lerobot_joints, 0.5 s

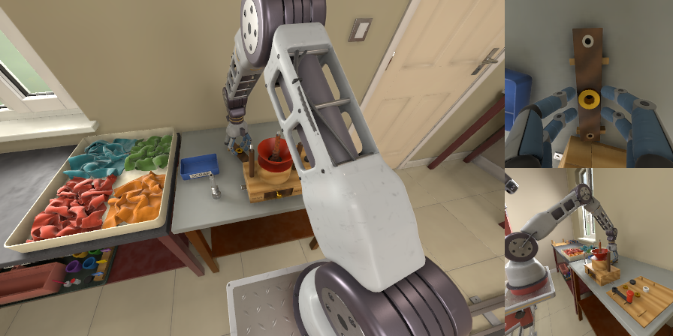R joints -10 50 85 0 45 78, 930 107 46, 0 0 -100, 37 -93 0, 37, tips 18 -27 146, 18 26 146, -18 26 146, -18 -27 146. Torso joints 372. Camera 304 174 583, 67 -14 -73, -21 -98 0
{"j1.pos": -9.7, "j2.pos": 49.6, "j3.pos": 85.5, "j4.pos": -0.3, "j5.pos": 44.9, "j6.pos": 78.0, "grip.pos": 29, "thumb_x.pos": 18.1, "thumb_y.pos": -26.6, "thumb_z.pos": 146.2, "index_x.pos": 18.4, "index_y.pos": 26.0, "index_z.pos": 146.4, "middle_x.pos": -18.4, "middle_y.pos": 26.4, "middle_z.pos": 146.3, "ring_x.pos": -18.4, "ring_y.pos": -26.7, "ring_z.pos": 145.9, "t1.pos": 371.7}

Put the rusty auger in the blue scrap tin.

{"j1.pos": -8.5, "j2.pos": 37.6, "j3.pos": 92.2, "j4.pos": -0.1, "j5.pos": 50.5, "j6.pos": 81.2, "grip.pos": 29, "thumb_x.pos": 18.1, "thumb_y.pos": -26.3, "thumb_z.pos": 146.9, "index_x.pos": 18.4, "index_y.pos": 26.0, "index_z.pos": 146.8, "middle_x.pos": -18.4, "middle_y.pos": 26.5, "middle_z.pos": 146.7, "ring_x.pos": -18.4, "ring_y.pos": -26.8, "ring_z.pos": 146.3, "t1.pos": 371.8}
